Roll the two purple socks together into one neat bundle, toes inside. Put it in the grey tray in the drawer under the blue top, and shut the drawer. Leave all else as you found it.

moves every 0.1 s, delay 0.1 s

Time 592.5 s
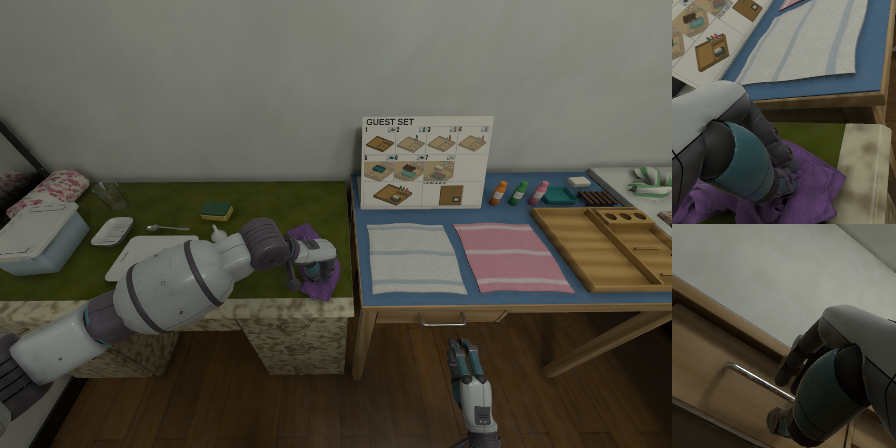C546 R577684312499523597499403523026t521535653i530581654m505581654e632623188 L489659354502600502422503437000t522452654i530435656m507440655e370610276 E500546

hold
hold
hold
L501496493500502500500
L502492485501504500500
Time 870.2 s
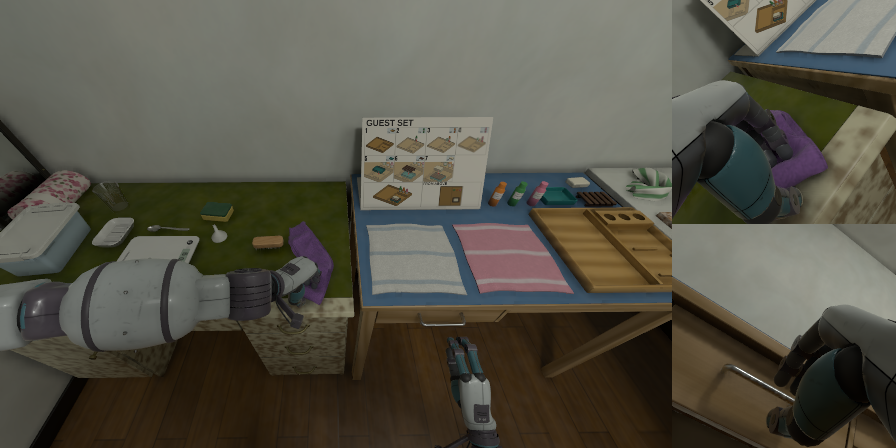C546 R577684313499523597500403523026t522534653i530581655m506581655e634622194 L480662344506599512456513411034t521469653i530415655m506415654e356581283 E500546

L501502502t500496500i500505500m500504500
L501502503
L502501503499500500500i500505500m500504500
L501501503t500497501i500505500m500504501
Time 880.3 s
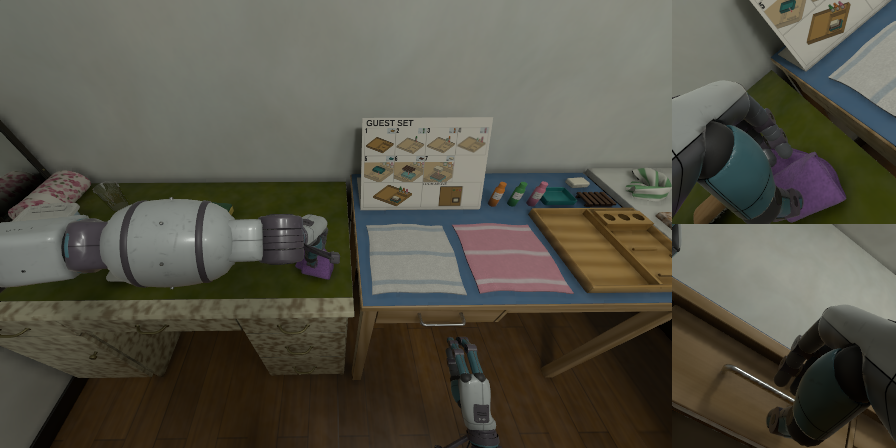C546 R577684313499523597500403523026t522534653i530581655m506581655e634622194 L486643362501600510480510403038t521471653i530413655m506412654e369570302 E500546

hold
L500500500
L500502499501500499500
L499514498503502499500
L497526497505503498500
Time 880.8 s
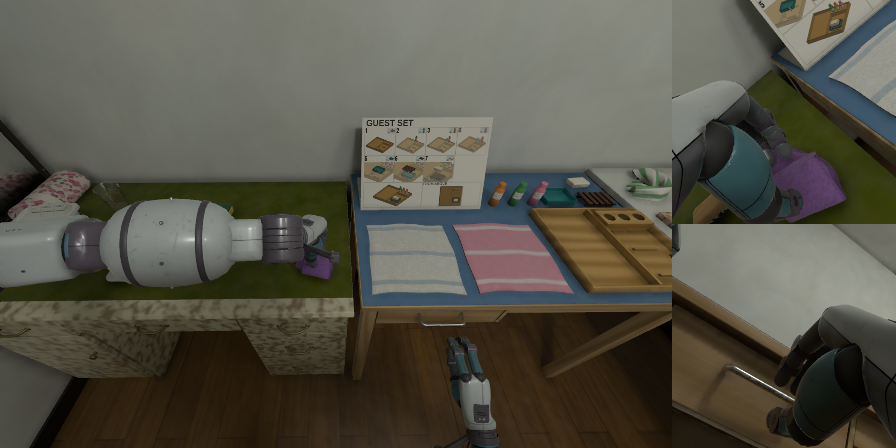C546 R577684313499523597500403523026t522534653i530581655m506581655e634623194 L486643362502600510480510402038t521471653i530413655m506412654e369570302 E500546

L497532497506503498500
L498530498505502498500
L499528499503501499500
L500524500
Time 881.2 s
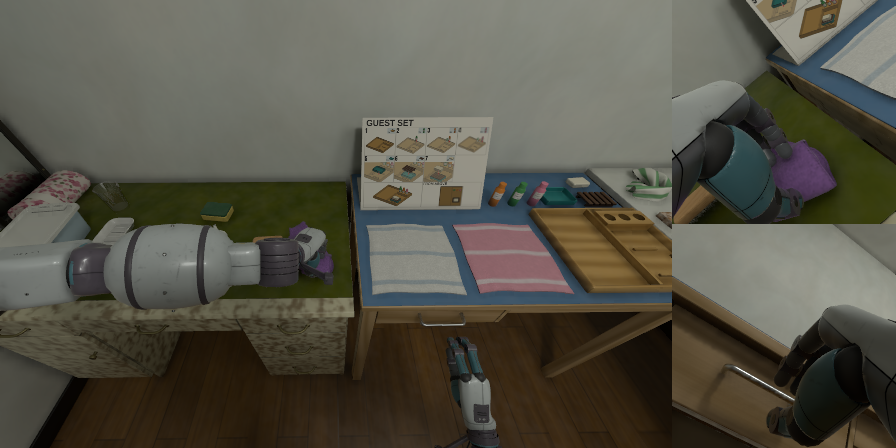C546 R577684313499523597500403523026t522534653i530581655m506581655e635622194 L486654361504599516477517404038t521471653i530413655m506412654e367578297 E500546

L501516500
L500508500
hold
Lm500500501
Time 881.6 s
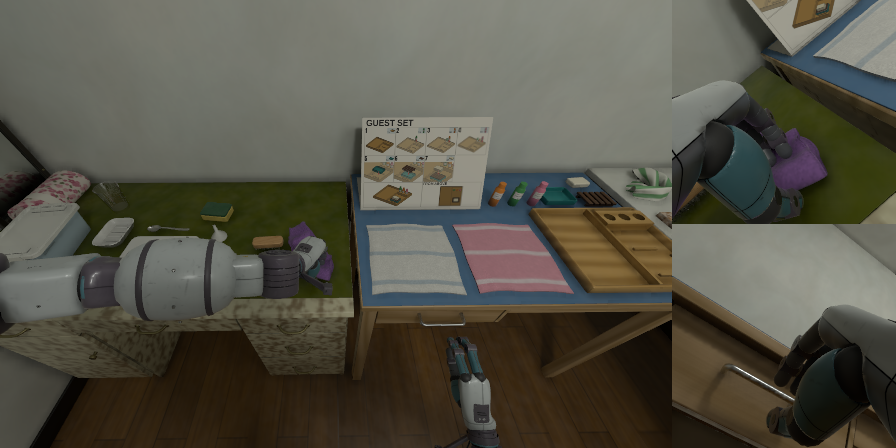C546 R577684313499523597500403523026t522534653i530581655m506581655e634622194 L486661362505598517477518404038t521471653i530413655m506413654e368582295 E500546

L500502500
L500502501t500498500i500502500m500501501
L500502502t500494500i500505500m500504500
L500501503i500505500m500505500
L501501503499500500500t500495500i500505500m500505500
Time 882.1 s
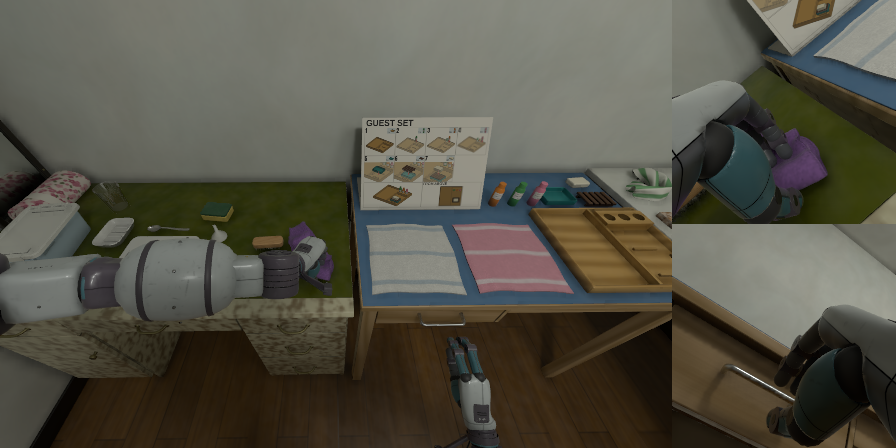C546 R577684313499523597500403523026t522534653i530581655m506581655e634623194 L486661362505598518477518404034t521469653i530415655m506414655e368582296 E500546

L501501503498500500500t500495500i500505500m500505500
L500501504497500501500t500495500i500505500m500505500
L500501504497500501500t500495500i500506500m500505500
L501501504496500501500t500495500i500506500m500505500
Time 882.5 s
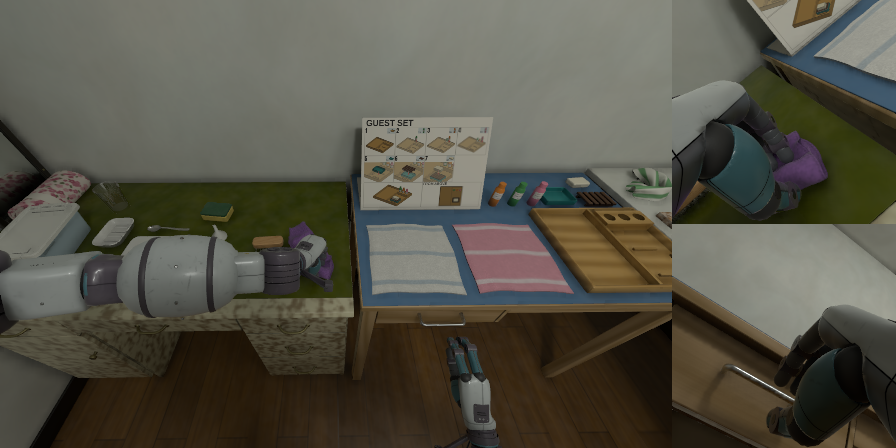C546 R577684313499523597500403523026t522534653i530581655m506581655e634623194 L486661363504599516477517404022t521463654i530421655m506420654e369582297 E500546

L501501504496500501500t500495500i500506500m500505500
L500501504495500501500t500494499i500507499m500505500
L500502504495500501500t500493499i500507499m500505500
L501502505495500501500t500493499i500507499m500505500
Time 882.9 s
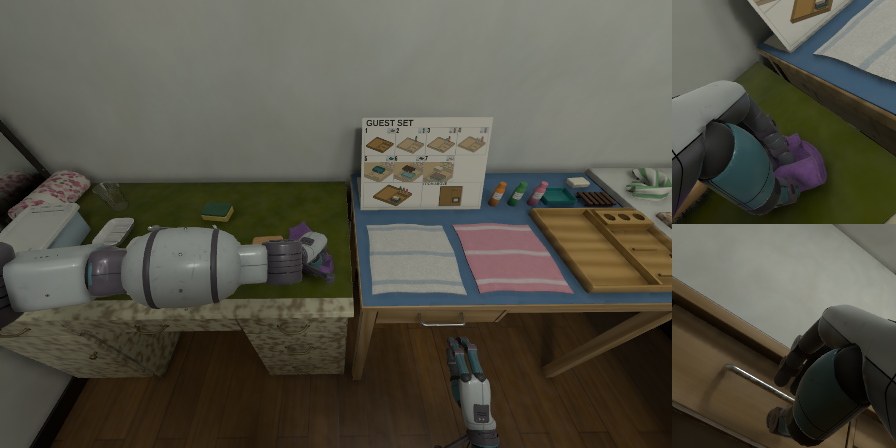C546 R577684313499523597500403523026t522534653i530581655m506581655e634623194 L486661365503599511476512404013t521459654i530427655m506425655e370580299 E500546

L501502505494500501500m500505500
L501502504493500502500t500499500i500501500m500505500
L501502504493500502500m500506500
Lm500506499
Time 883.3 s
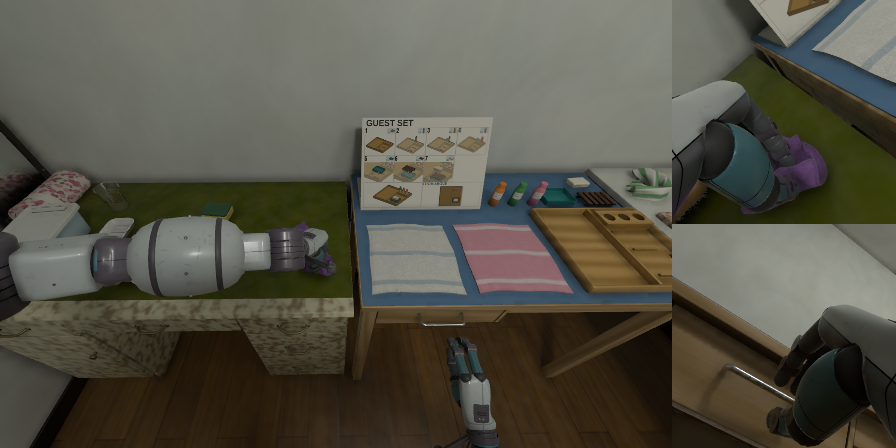C546 R577684313499523597500403523026t522534653i530581655m506581655e634623194 L487660366502600504476504403007t521458654i530430655m506430655e372578301 E500546

Lt501492498i500504499m500502499
Lt502483495i500509497m501503498
Lt503475492i499513495m501506497
Lt503474491i499515494m501507496
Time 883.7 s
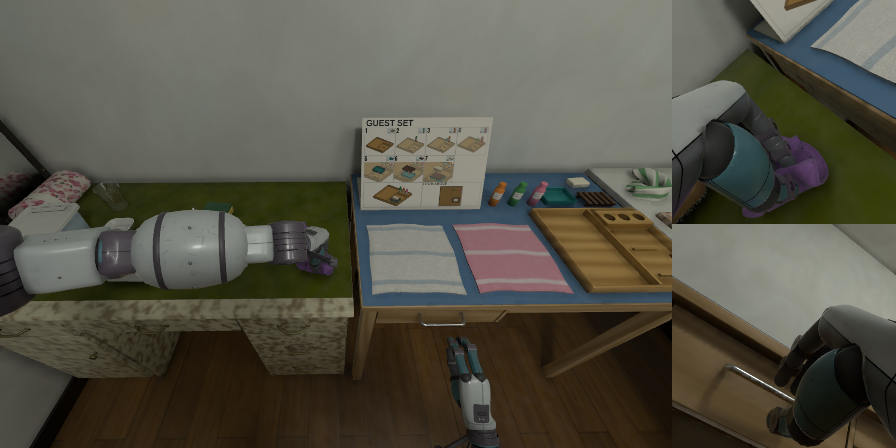C546 R577684313499523597500403523026t522534653i530581655m506581655e634623194 L487660367501600501476501403004t521456654i530432655m506432655e373577303 E500546

hold
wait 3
L498491505494494501500
L496481510489487502500
L496475516487484502500
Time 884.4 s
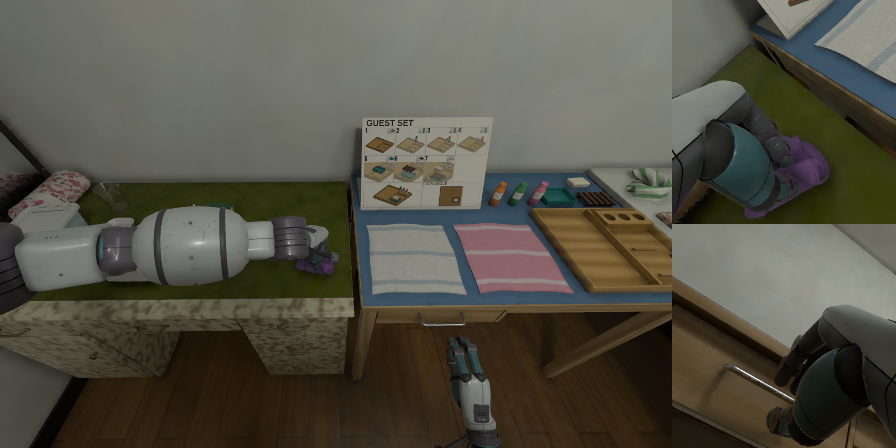C546 R577684313499522597500403522026t522534653i530581655m506581655e635623194 L486658368500600496481496402003t521456654i530432655m506433654e374576303 E500546

L494477519487484502500
L492480524487484501500e516485517
L490485527487484501500e516487516
L489494529487484500500e517493514
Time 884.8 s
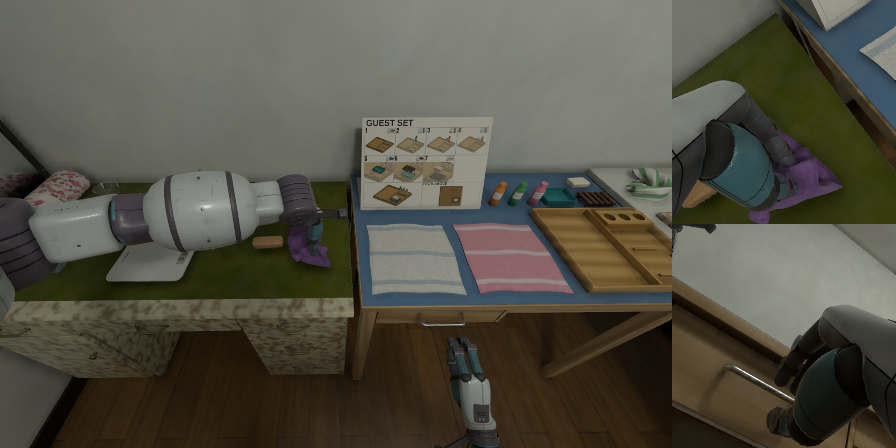C546 R577684313499522597500403522026t522534653i530581655m506581655e634623194 L483649375502598478504478402003t521456654i530432655m506433654e379571310 E500546

L488500529487484499500e517499511
L487507528487484498500e517503509
L488513527488484497500e517506508
L489521524491483497500
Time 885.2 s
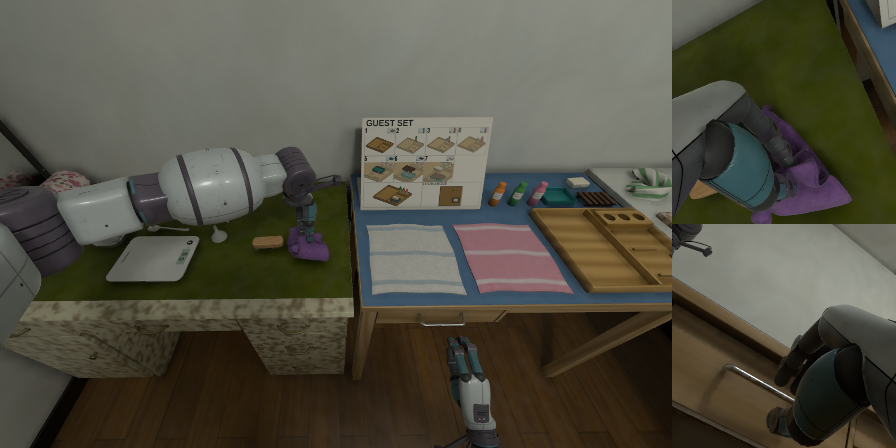C546 R577684313499523597500403523026t522534653i530581655m506581655e634623194 L479650386511592461524460412003t520456654i530432654m506433654e386570314 E500546

L491523520494484498500
L494516512497489499500
hold
hold
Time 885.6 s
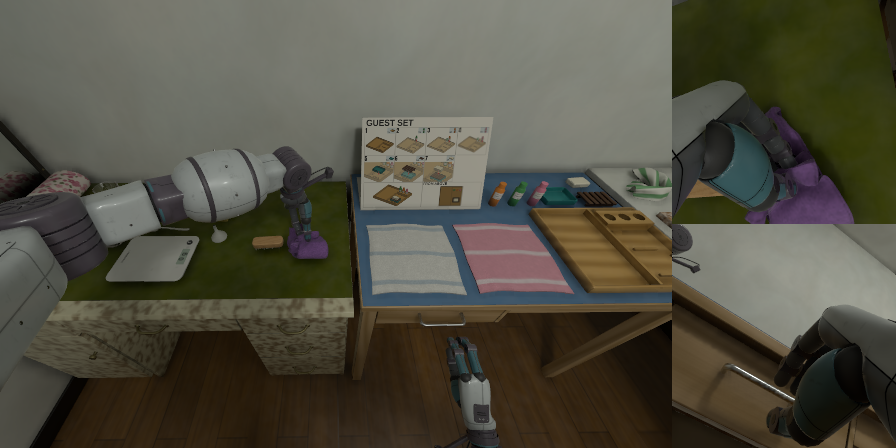C546 R577684313499523597500403523026t522534653i530581655m506581655e634622193 L477657392521587456538452421003t519456654i530433654m506433654e392574316 E500546

hold
hold
L500500499503500502500t504479493i500511496m500504498
L499500498507500503500t503492497i500500499m500496500
